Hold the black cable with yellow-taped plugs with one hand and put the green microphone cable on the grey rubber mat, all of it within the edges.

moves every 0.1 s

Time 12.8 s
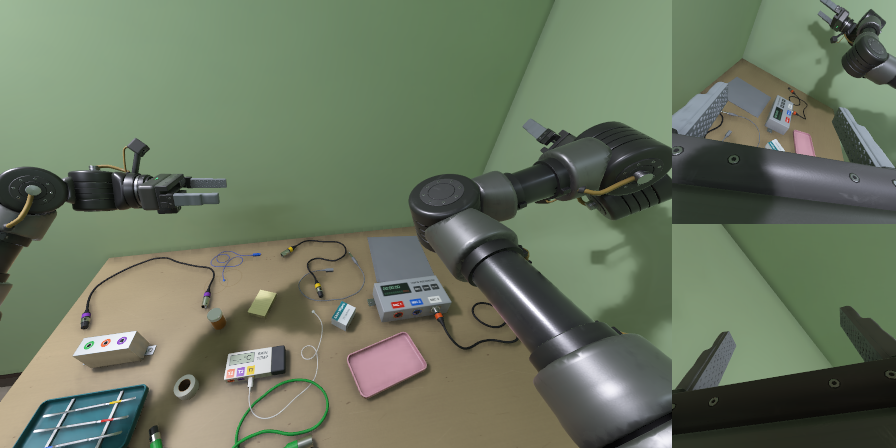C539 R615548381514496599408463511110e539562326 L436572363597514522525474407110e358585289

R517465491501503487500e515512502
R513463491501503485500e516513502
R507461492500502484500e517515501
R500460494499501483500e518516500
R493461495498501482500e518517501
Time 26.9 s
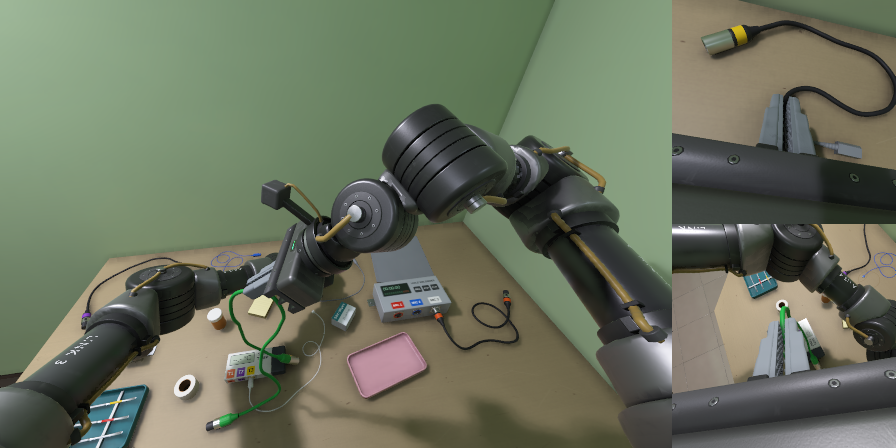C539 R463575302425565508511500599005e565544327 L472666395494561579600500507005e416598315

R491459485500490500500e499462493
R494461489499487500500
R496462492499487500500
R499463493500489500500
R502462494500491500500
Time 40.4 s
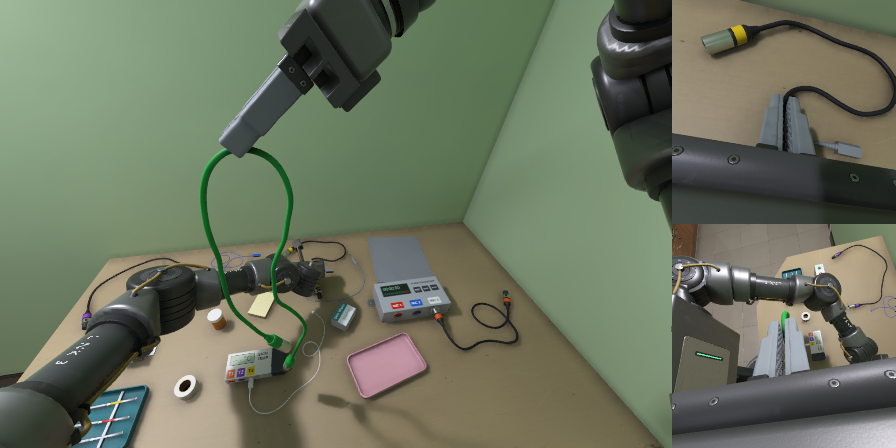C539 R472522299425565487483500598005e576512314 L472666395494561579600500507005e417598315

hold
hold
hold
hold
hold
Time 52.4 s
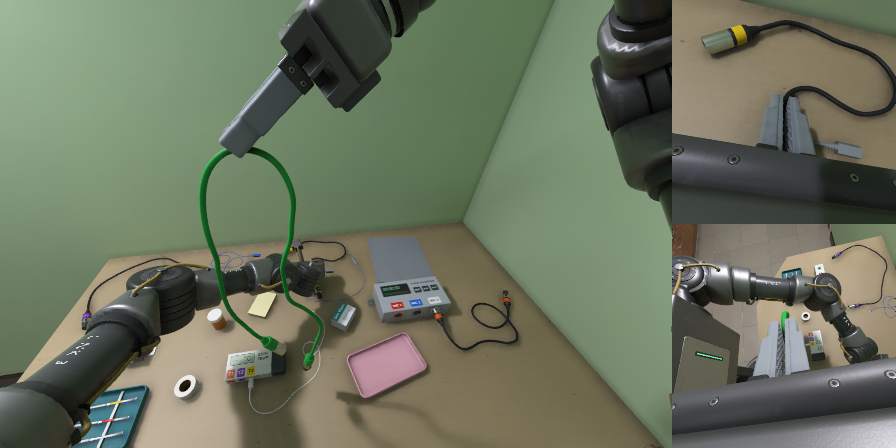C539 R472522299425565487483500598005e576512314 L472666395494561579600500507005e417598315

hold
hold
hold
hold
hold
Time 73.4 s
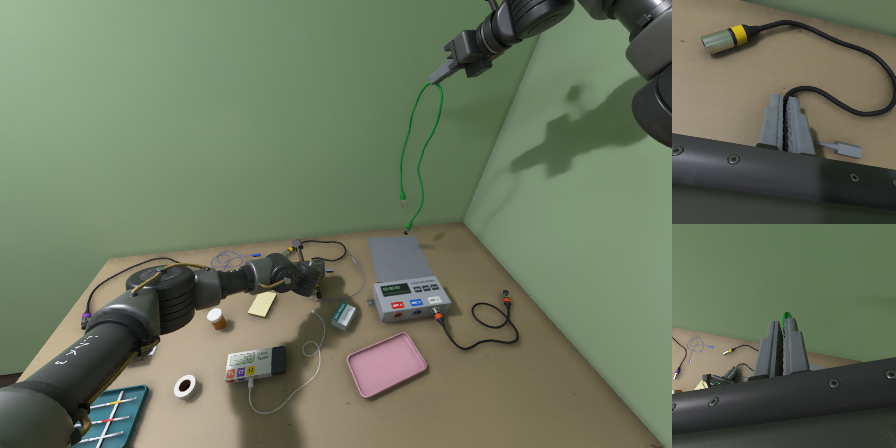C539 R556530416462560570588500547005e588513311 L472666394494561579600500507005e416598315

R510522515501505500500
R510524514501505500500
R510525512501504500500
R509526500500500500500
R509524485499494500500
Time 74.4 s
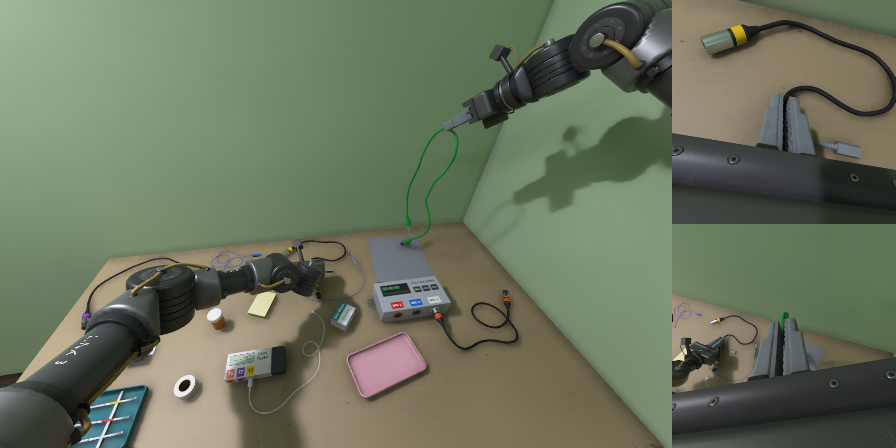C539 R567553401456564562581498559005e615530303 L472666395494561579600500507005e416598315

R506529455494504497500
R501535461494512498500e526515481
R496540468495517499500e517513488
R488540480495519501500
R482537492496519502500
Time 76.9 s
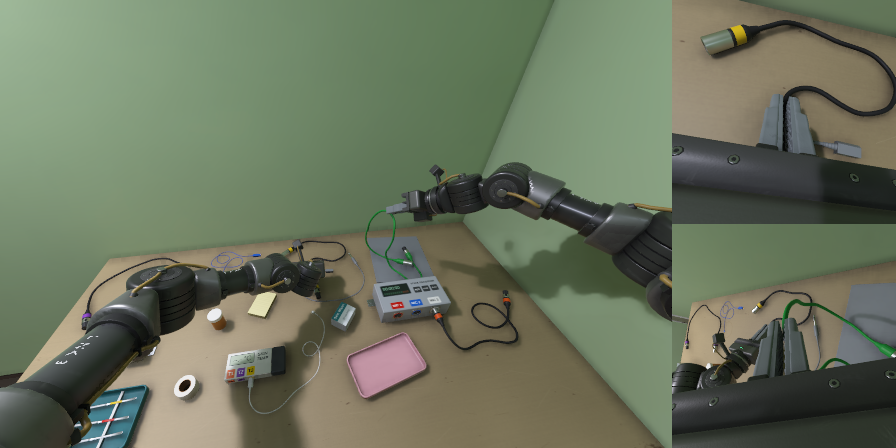C539 R536606393438559553579547540005e616566307 L472666395494561579600500507005e416598315

R514481523495509503500
R515479518496507502500
R516477512498503500500
R517476505500499498500
R518474498502495496500
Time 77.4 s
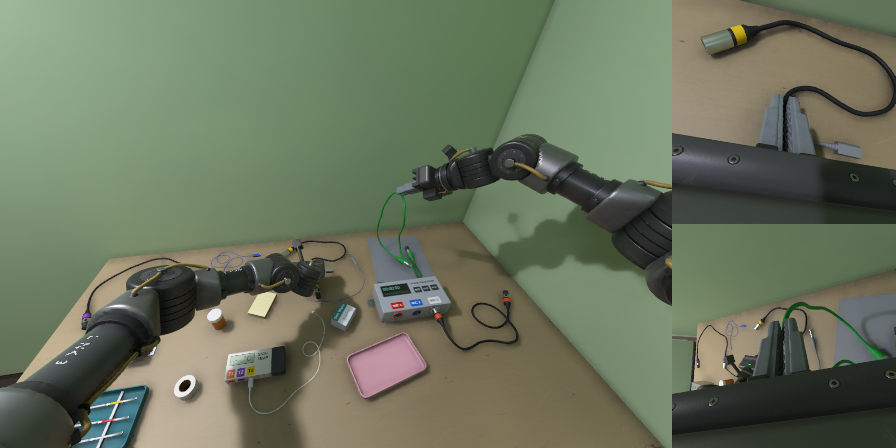C539 R544596401442560555581550530005e615559309 L472666395494561579600500507005e416598315

R518473491504492494500
R518472485506490492500
R517473482507489491500
R515475481507490490500
R512478482508494488500
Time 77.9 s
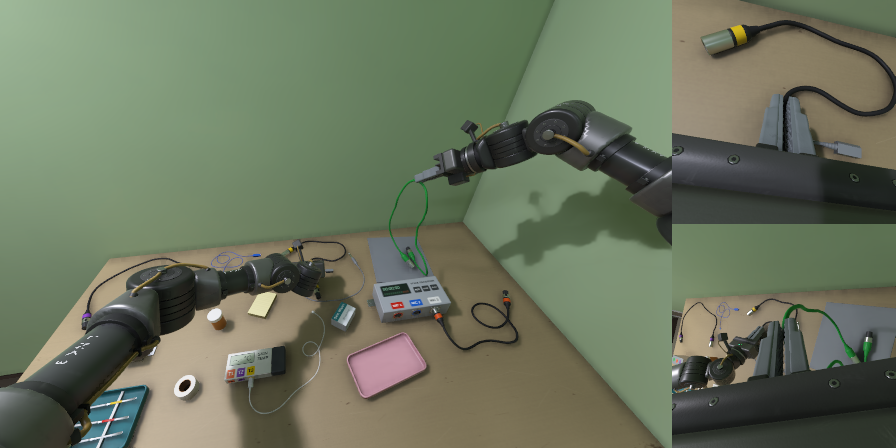C539 R552582394442563551581535547005e620549304 L472666395494561579600500507005e416598315

R509481484508497487500
R507483486507501487500
R505485488505503487500
R504486489503504488500
R503487489501505490500
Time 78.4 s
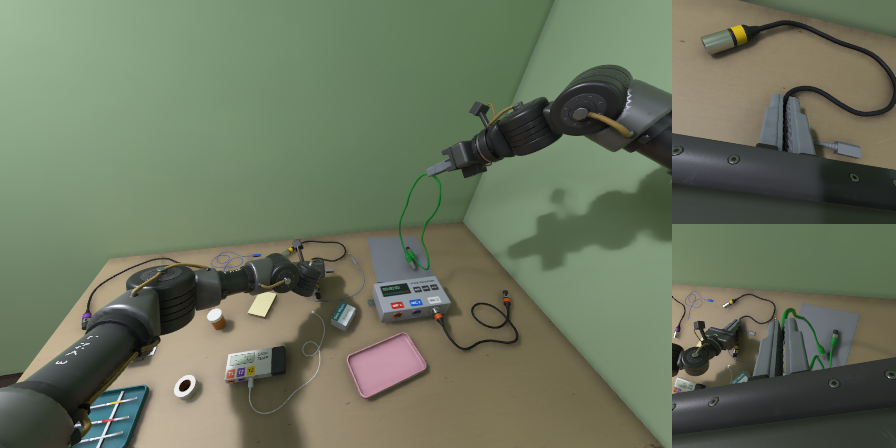C539 R556574387458569558586511549005e623540300 L472666395494561579600500507005e416598315

R504486488499504494500
R505485488498502497500
R506485488497502500500
R506487488496503502500
R505491489494506504500
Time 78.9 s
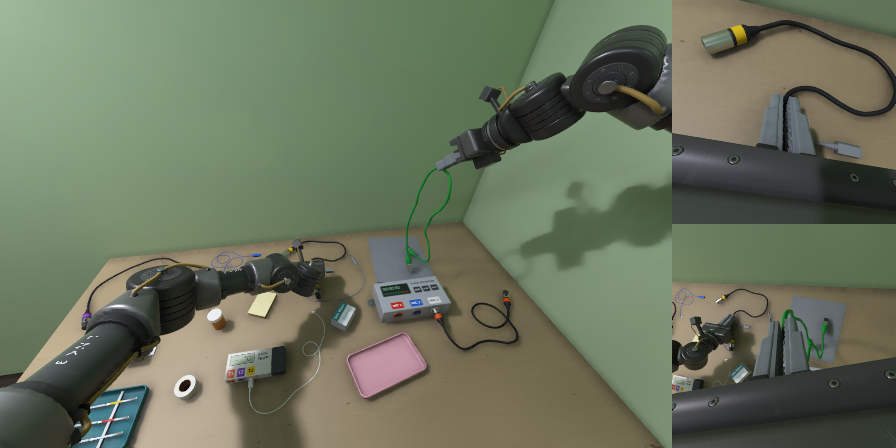C539 R558567380464573558589509544005e623534298 L472666395494561579600500507005e416598315

R503496491494509504500
R498503494494513505500e496493501
R493510497494517505500e492489503
R487516501494519504500e486490509
R481520505495519504500e480496516
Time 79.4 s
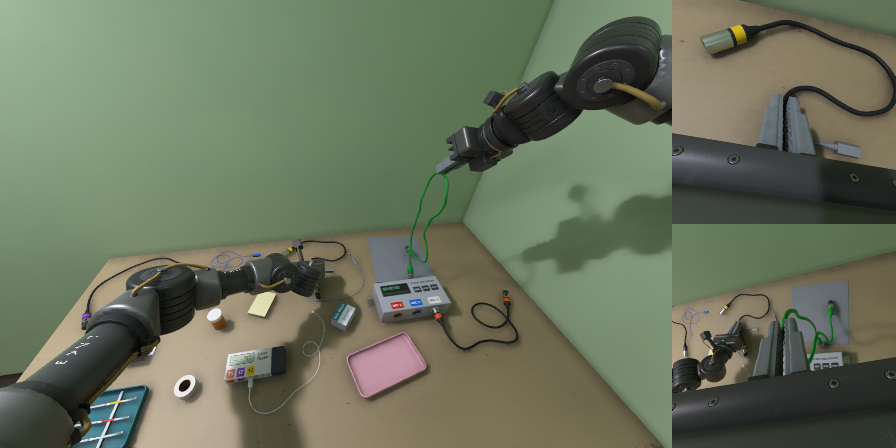C539 R557570378472577558596521519005e620530299 L472666395494561579600500507005e416598315

R471523509497519505500
R462524511499517505500
R455522513502510504500
R453520513504502503500
R453521515506496503500
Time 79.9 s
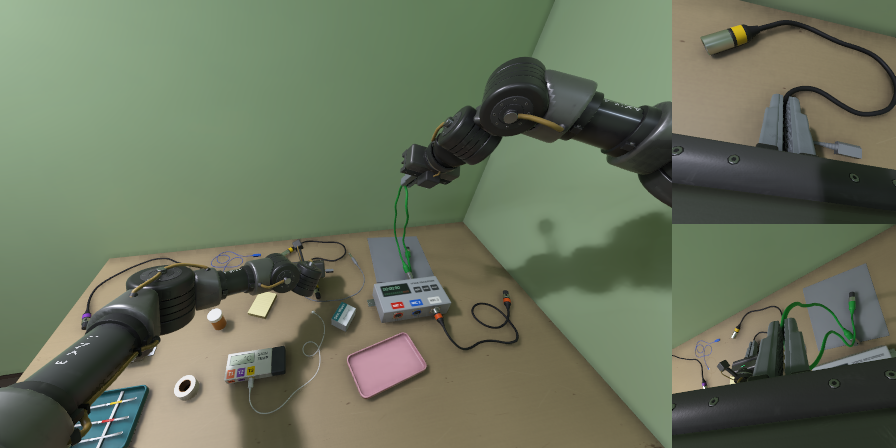C539 R538581384480575563596528498005e605533312 L472666394494561579600500507005e417598315

R455523516507493503500
R462530519507491503500
R471536522506491503500
R489542522505491503500
R506545519504491502500
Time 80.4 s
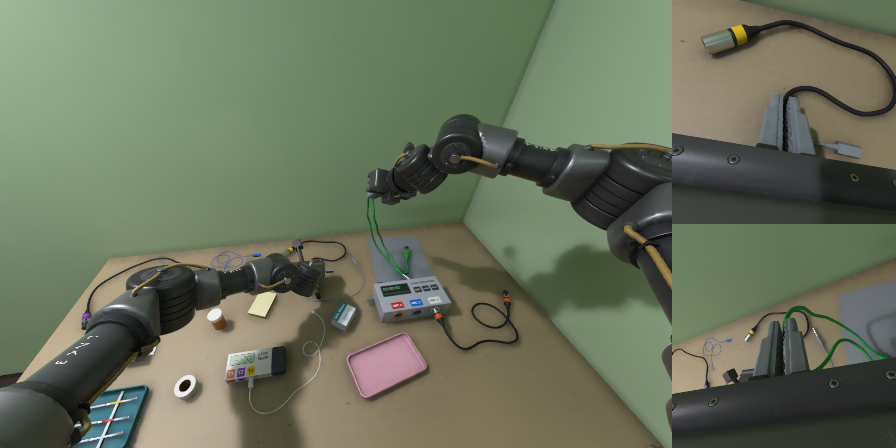C539 R521597395468568566594531514005e598548318 L472666394494561579600500507005e417598315

R523545515504488500500
R530540511504486498500
R523525505503490498500
hold
hold
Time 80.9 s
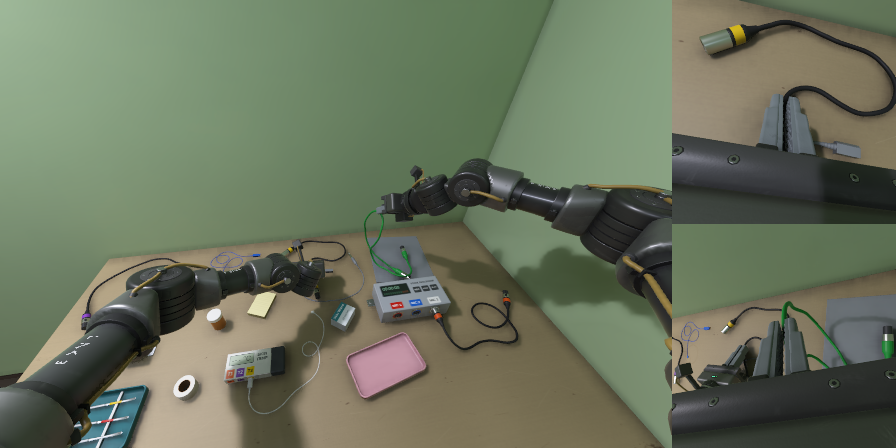C539 R530613399458565563591529530005e605560314 L472666395494561579600500507005e416598315

R499499500
hold
hold
R506508509503497501500
R510516518505494502500
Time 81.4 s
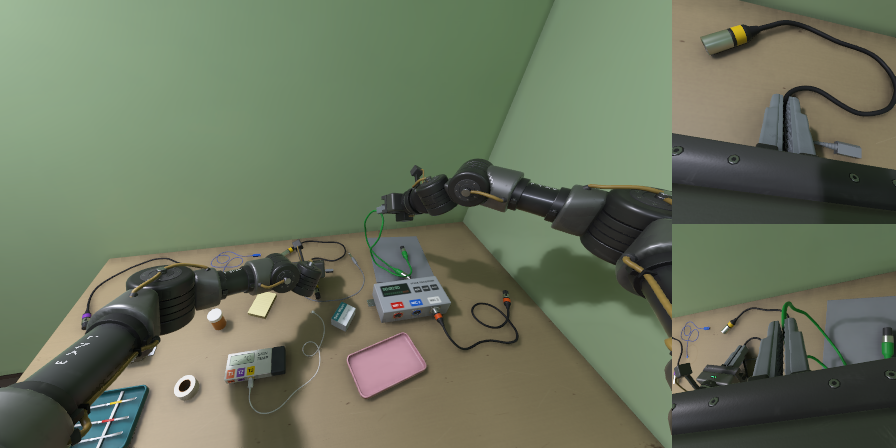C539 R531614400458565563591529531005e606561315 L472666395494561579600500507005e416598315

R513520521506493503500
R513518520505494503500
R514517516504495503500
R514515511503495502500
R515513506502495500500
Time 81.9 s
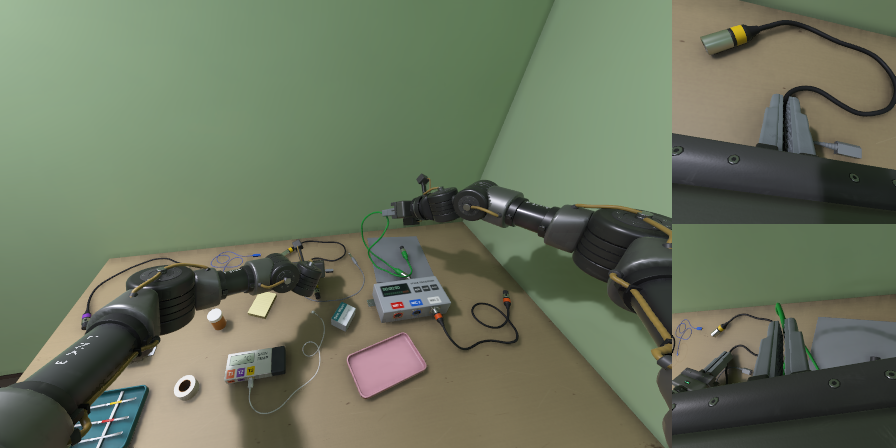C539 R538623409448558563585530543005e607569313 L472666395494561579600500507005e416598315

R515511502500495499500
R516510497499495498500
R516508493500492498500
R514507490501488498500
R513508487502484498500
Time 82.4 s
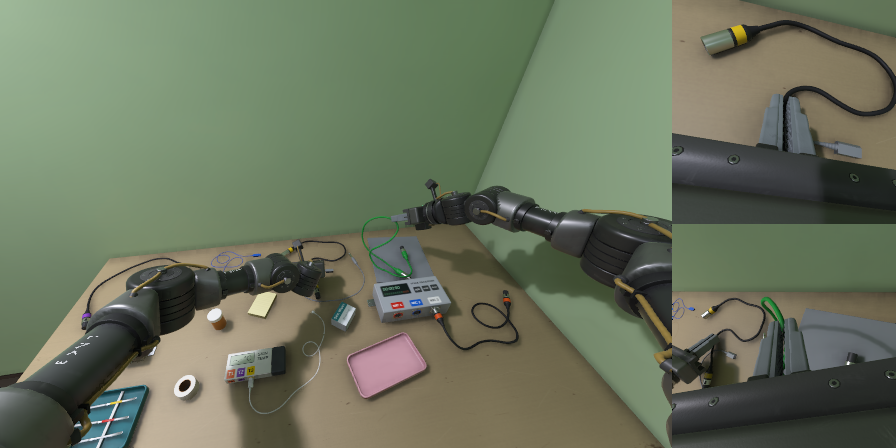C539 R545628407442559556580527554005e609570312 L472666395494561579600500507005e416598315

R513510486504482498500
R512512486505481498500
R509514485506481499500
R508516486507482498500
R507519487508489497500
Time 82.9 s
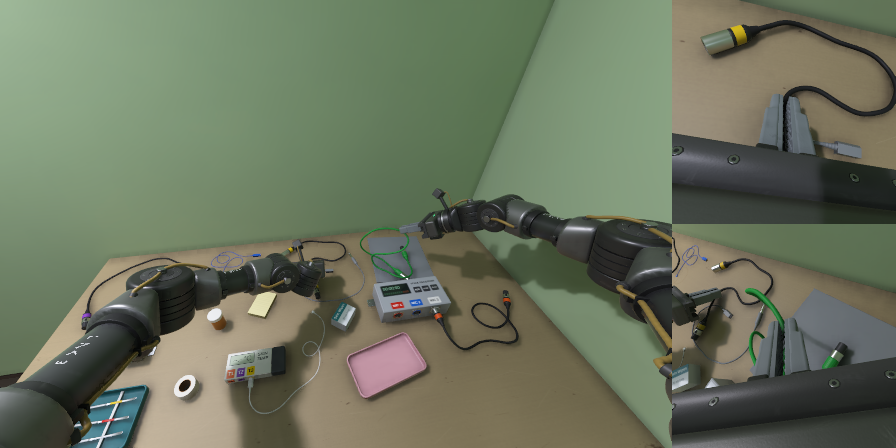C539 R551635400428557541559518579005e610572310 L472666395494561579600500507005e416598315

R505522489508498496500
R504524491506508495500
R505524493503515495500
R506523494500519497500
R506521496499520499500
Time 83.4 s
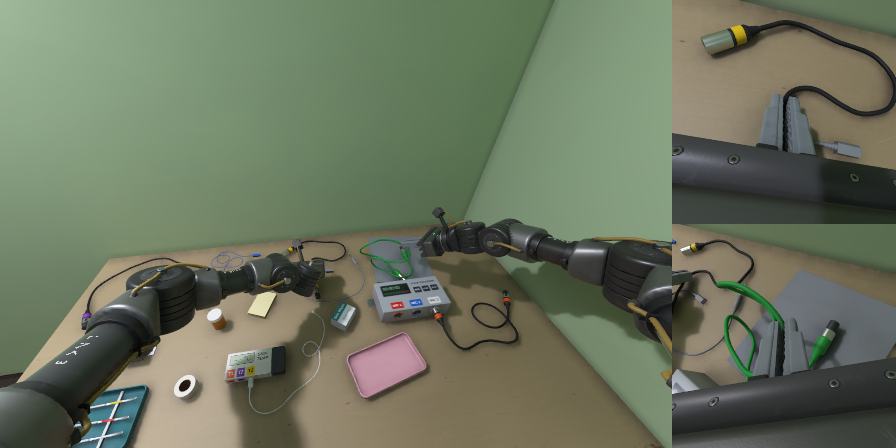C539 R553646396439559554570507571005e616578304 L472666395494561579600500507005e416598315

R507518499498519502500
R507515502496517505500
R507512505496515508500
R505509507496513508500e497510499
R503505505498509506500e498505500
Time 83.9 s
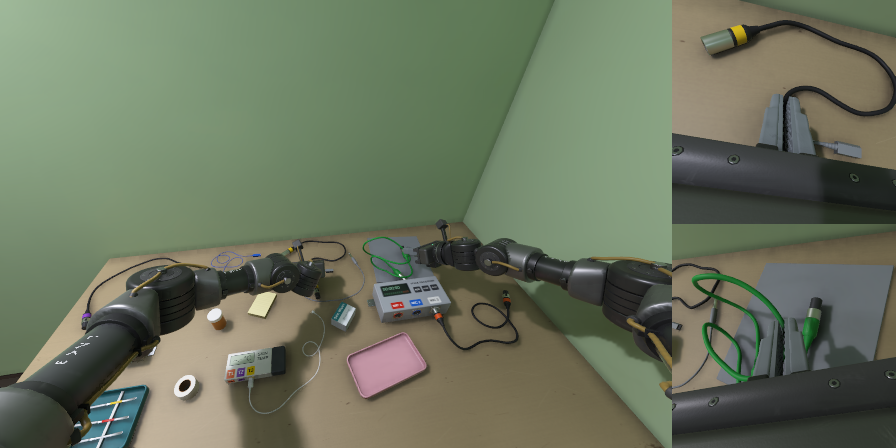C539 R557654397452557566586518547005e617585301 L472666395494561579600500507005e416598315

R501502502
R500500500
hold
hold
hold
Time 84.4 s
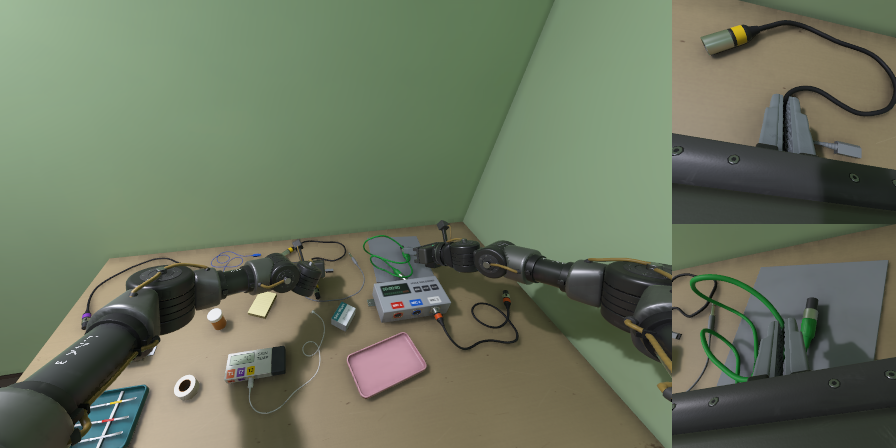C539 R557654398453556568587520544005e617586301 L472666395494561579600500507005e416598315

hold
hold
R492490501502500498500
R484480503504500496500
R482475505504502495500
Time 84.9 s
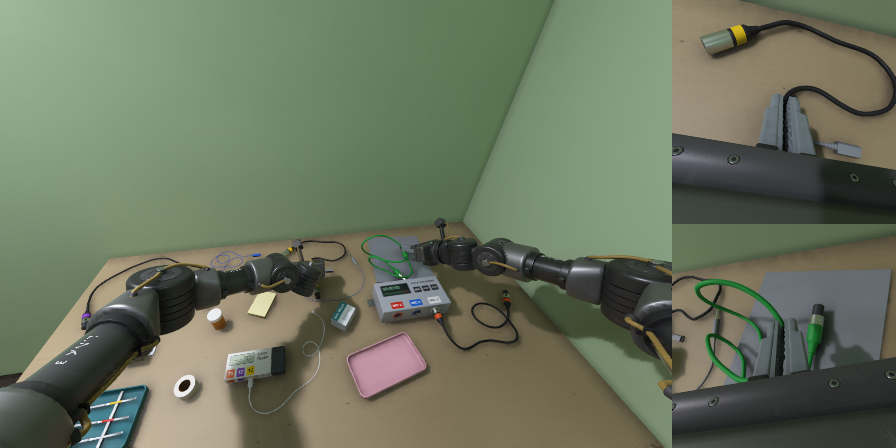C539 R554650398454556569588517545005e617584302 L472666395494561579600500507005e416598315

R484476506503504495500
R489479509502509496500
R494482513501513497500
R501488517499516498500
R507491521498519499500
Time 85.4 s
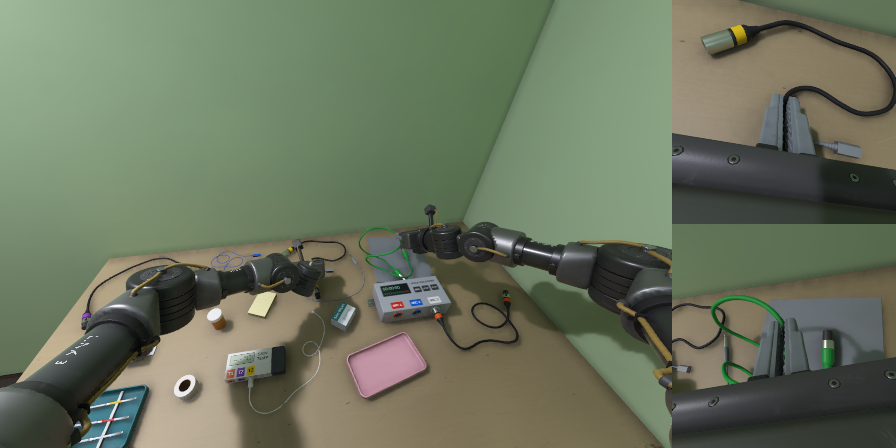C539 R550641404470557577595510530005e613580307 L472666395494561579600500507005e416598315

R513496525498520501500
R516500529499520501500
R520506531500520501500
R523509530501521501500
R525515523501521501500
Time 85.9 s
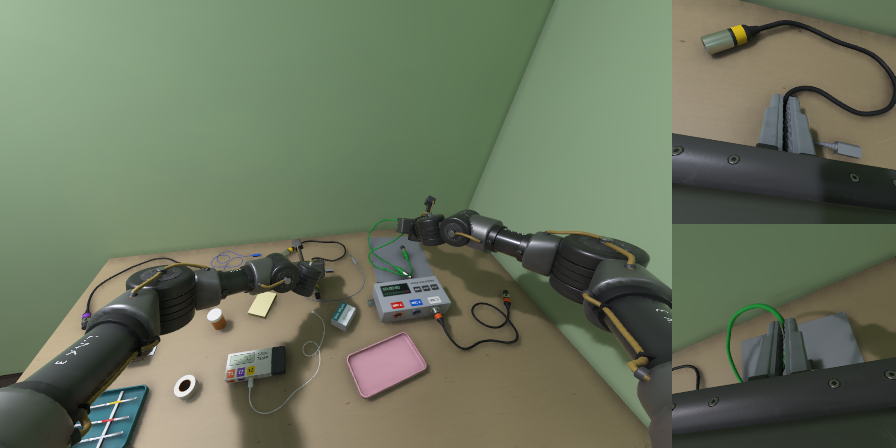C539 R559642418497558582599512495005e601582314 L472666395494561579600500507005e416598315

R523516515500519500500
R516512507500513500500
R507505502
hold
hold
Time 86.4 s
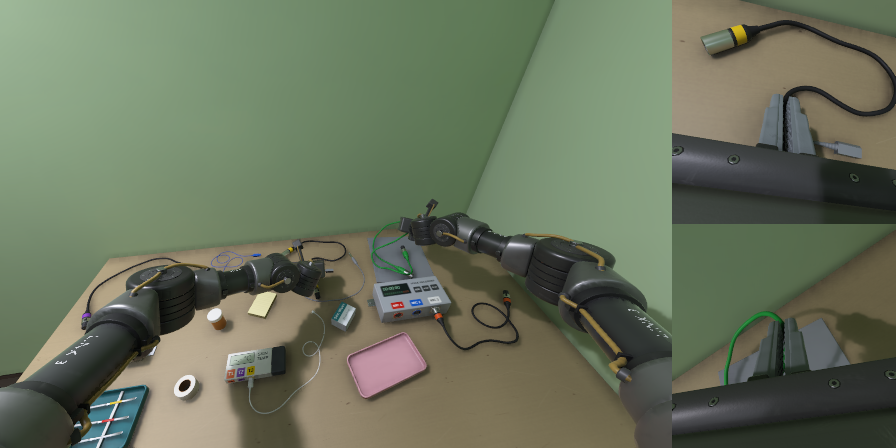C539 R566646422512557581596513477005e595586316 L472666395494561579600500507005e416598315

R495510495499507501500
R492520491499515502500
R491525489498517502500
R496524488497513500500
R504521488495503498500
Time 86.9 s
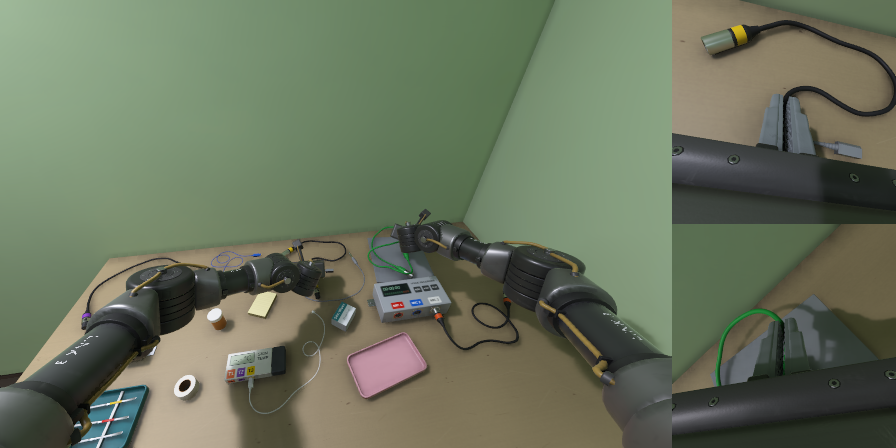C539 R564655418526560576590514458005e587592316 L472666394494561579600500507005e417598315

R513519488493493497500
R522515490492486496500
R527512491493483496500
R527508492494482495500
R524507492494482495500
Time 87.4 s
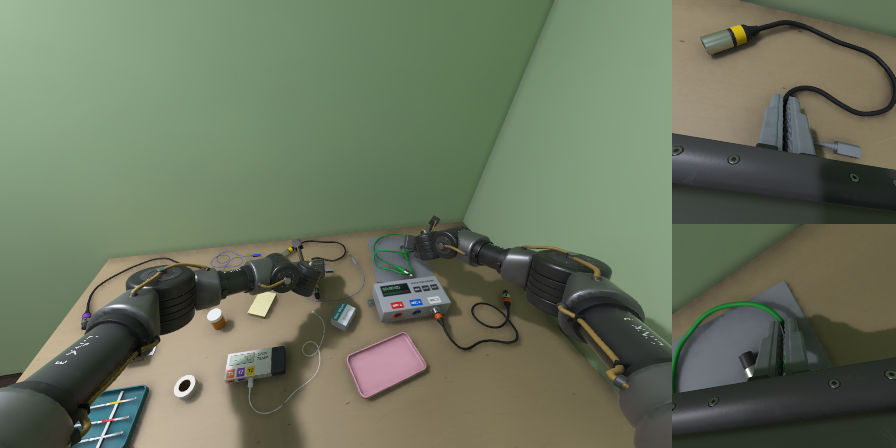C539 R573662413515567573597503478005e597591313 L472666395494561579600500507005e416598315

R515503495496488497500
hold
hold
hold
hold
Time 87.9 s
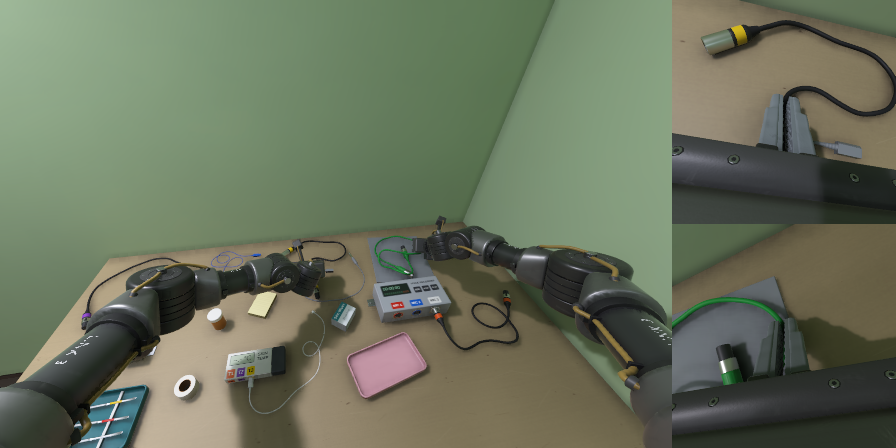C539 R577663411509570571599500488005e601589311 L472666395494561579600500507005e417598315

R501500500
R501501501501504500500
R500503503501512501500
R497503504502518502500
R493502504502520501500
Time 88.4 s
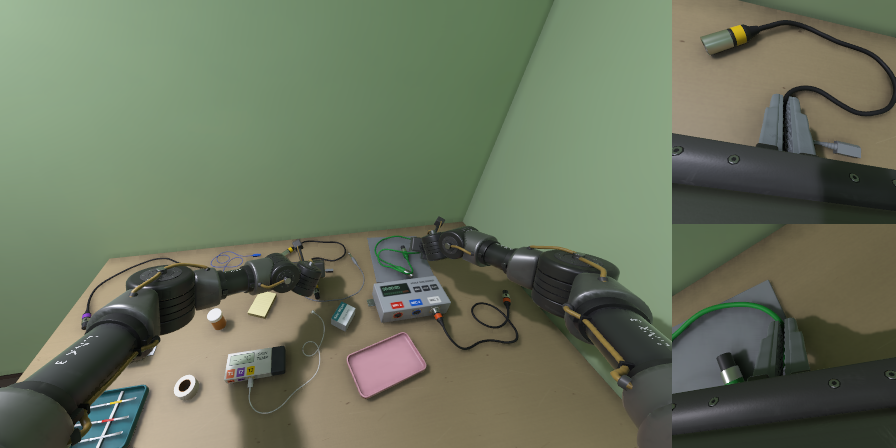C539 R577664413517569571597502474005e596591313 L472666395494561579600500507005e416598315

R490500501504519500500
R487499498506519499500
R490499494506511499500
R497499490503496500500
R507500487499485501500
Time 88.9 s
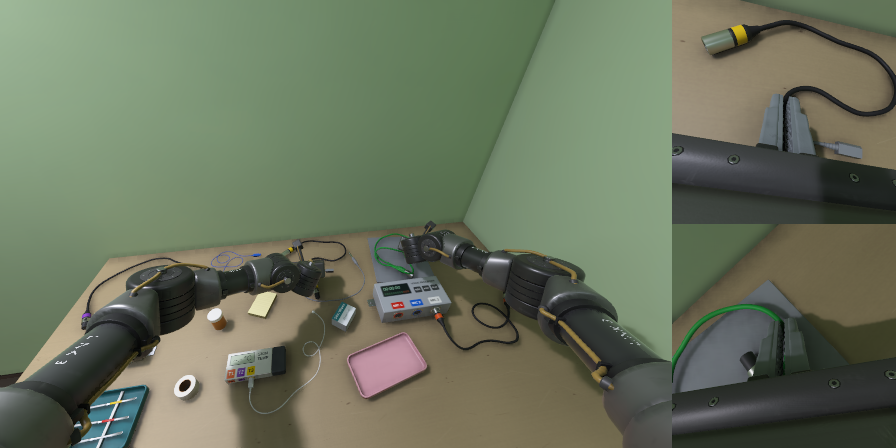C539 R573664411532563570590504456005e591595314 L472666394494561579600500507005e417598315

R511500485497480503500
R510501487497484503500e534487488
R505500493498491501500
hold
R498500500500499500500
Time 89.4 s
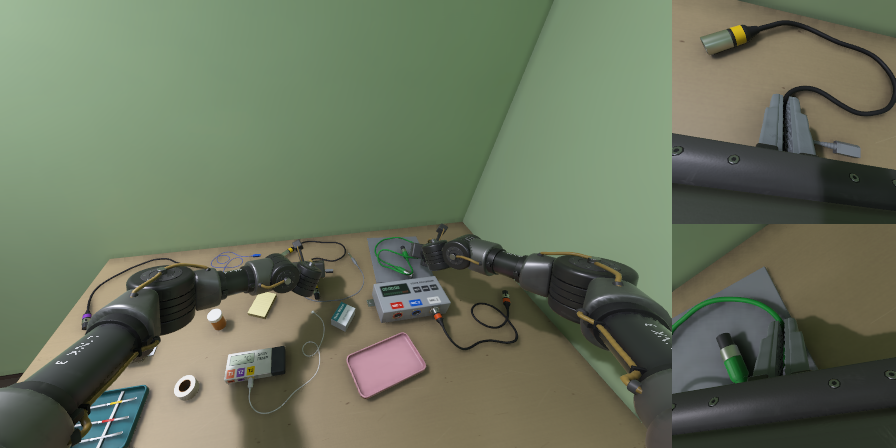C539 R576665406515567573597505475005e603590310 L472666395494561579600500507005e416599315

hold
hold
hold
hold
R500500500500500500515
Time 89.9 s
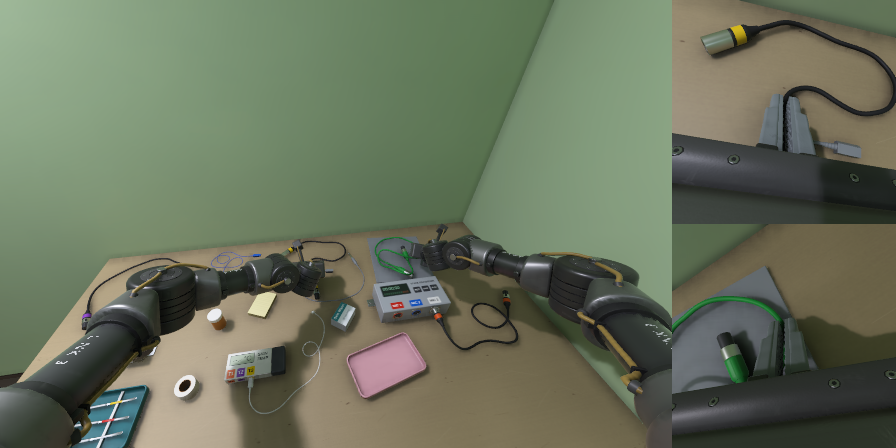C539 R576665406515566573597506476005e603591309 L472666395494561579600500507005e416598315

hold
hold
hold
R500499499
R499491498
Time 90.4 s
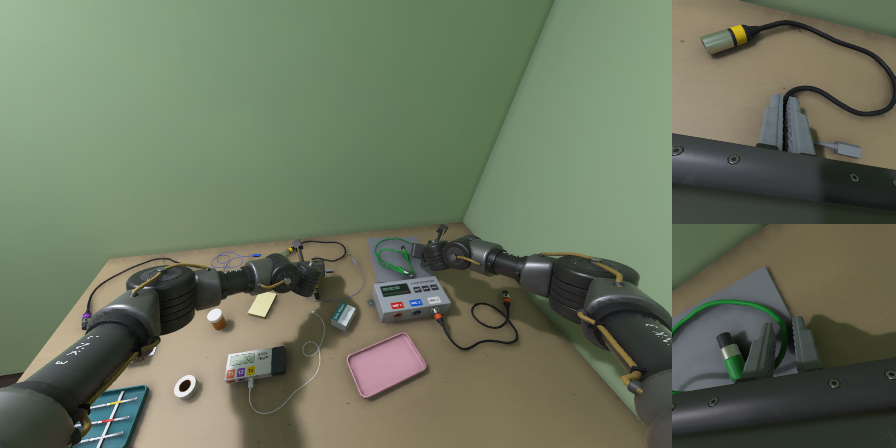C539 R576665406515566573597506476020e603591309 L472666395494561579600500507005e416598315

R499483496
R499475495
R499471495
R497463498
R494458502
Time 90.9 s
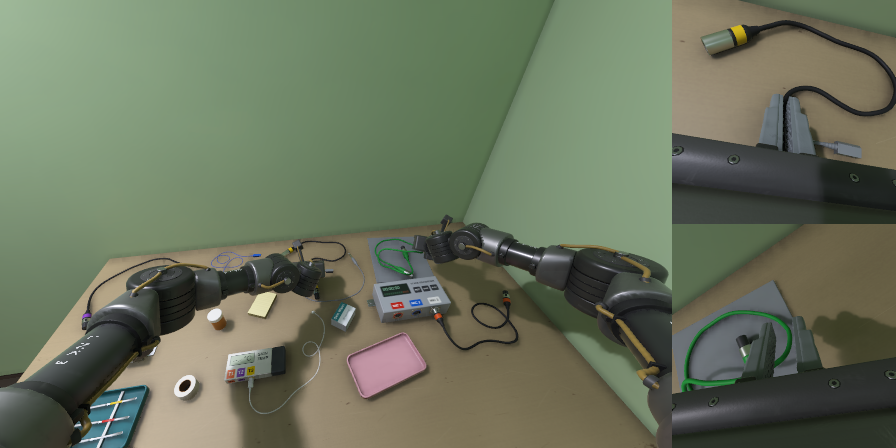C539 R575652404515566573597506476020e608585308 L472666395494561579600500507005e416598315

R487463516
R482474528
R481486530
R487492523
R493496512
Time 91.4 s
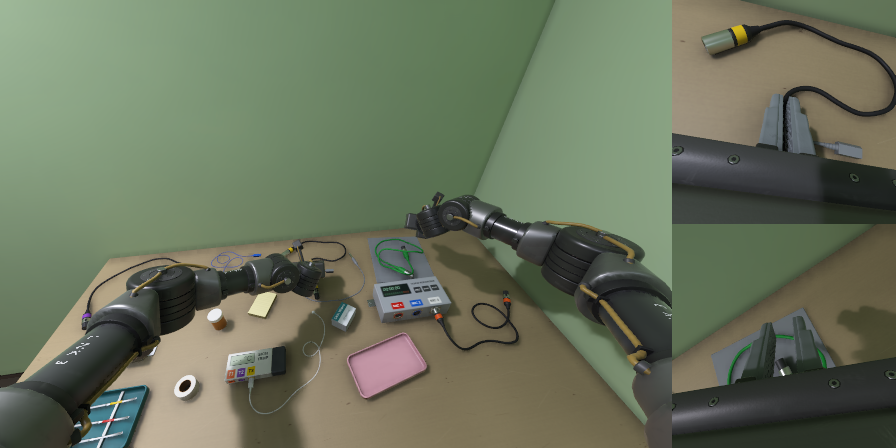C539 R569640415515567573597505476020e599579315 L472666394494561579600500507005e417598315

hold
hold
hold
hold
R493501496500503499500
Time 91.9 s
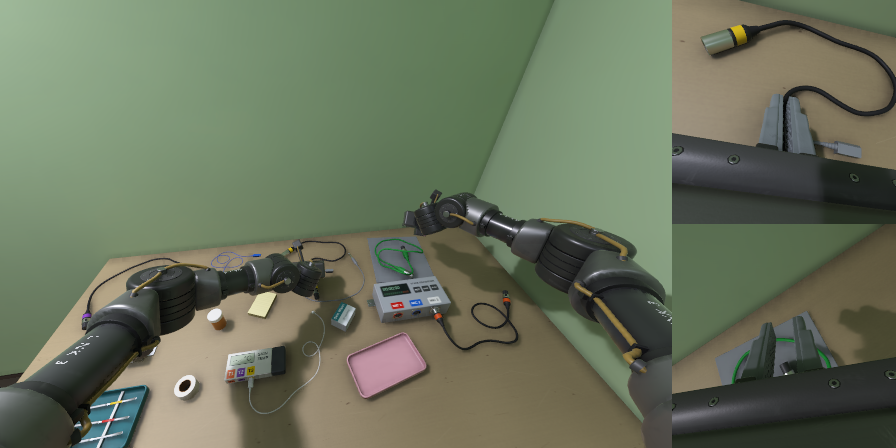C539 R568640416515566573597506476020e598579316 L472666395494561579600500507005e417598315

R486501491500507499500
R475502486500511499500
R468503483500514498503
R462504480500515498500
R461504478500517498500
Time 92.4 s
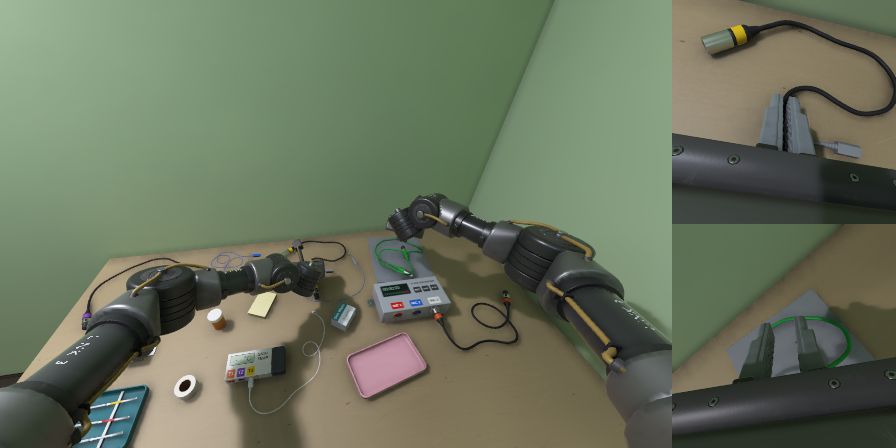C539 R555641410530566569591504458023e585584320 L472666395494561579600500507005e417598315

R461504477500518497500
R461505477500518497500
R461507478500517497500
R464510479499516498500e435506497
R477520487499512498500
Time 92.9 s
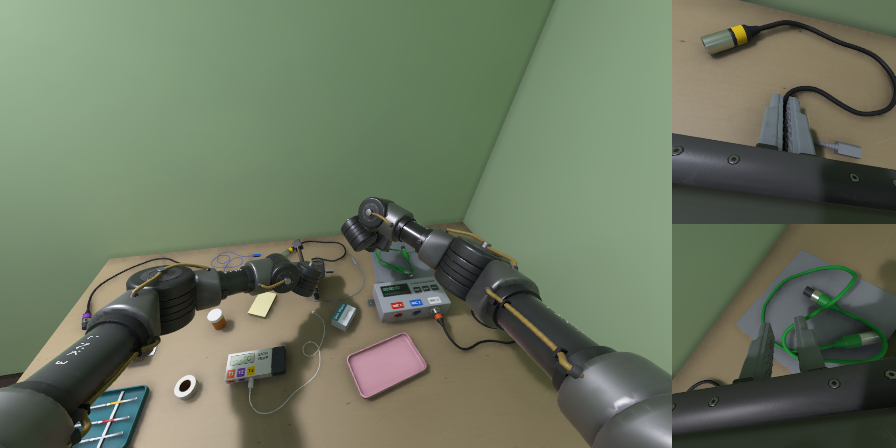C539 R536644399551565557575500433023e554591322 L472666395494561579600500507005e417598315

R492529497500507499500
R503528503
R505521504
R503511503
hold
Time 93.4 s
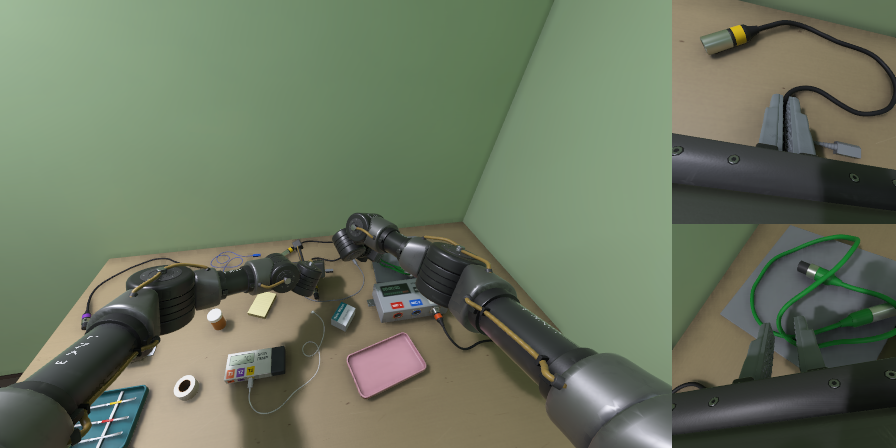C539 R535655399555564554570499429023e547593321 L472666395494561579600500507005e416598315

hold
hold
hold
hold
hold
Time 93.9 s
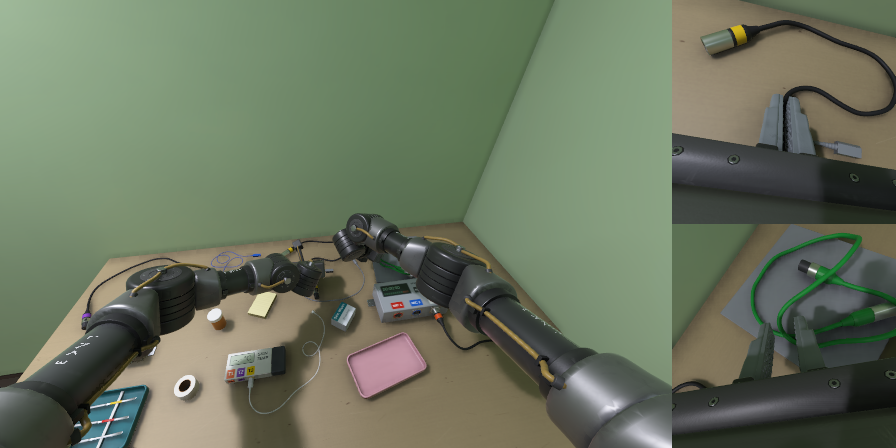C539 R535655399555564554570500429023e548593321 L472666395494561579600500507005e416598315

R501506503
R503512506
R504513508
R505511508
R505509507
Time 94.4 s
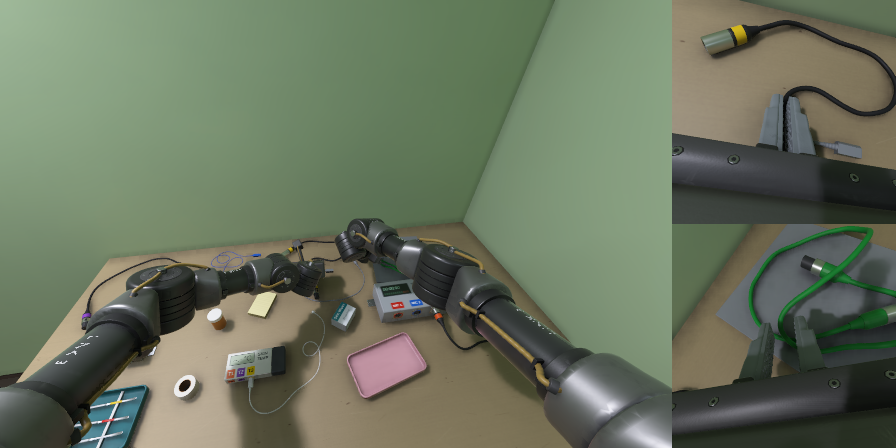C539 R537660402555564554570499429023e545593320 L472666395494561579600500507005e416598315

R504508505
hold
R501501501
hold
R501500500500500500477
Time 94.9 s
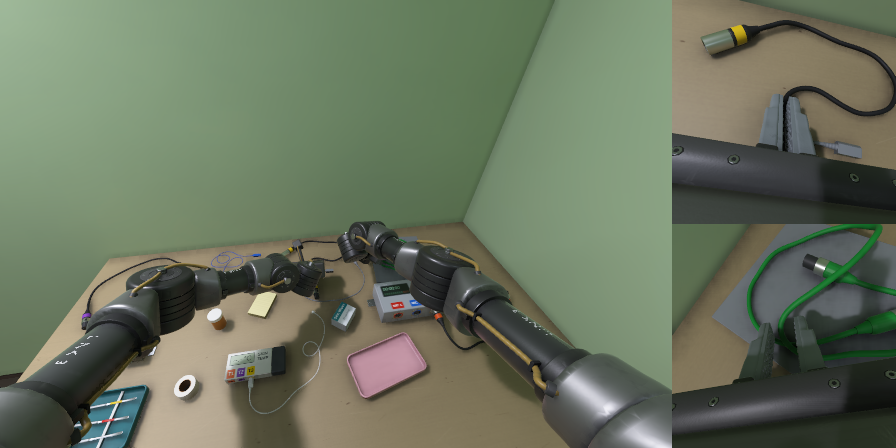C539 R538662404555564554570500429023e544593320 L472666395494561579600500507005e417598315

hold
hold
hold
hold
hold
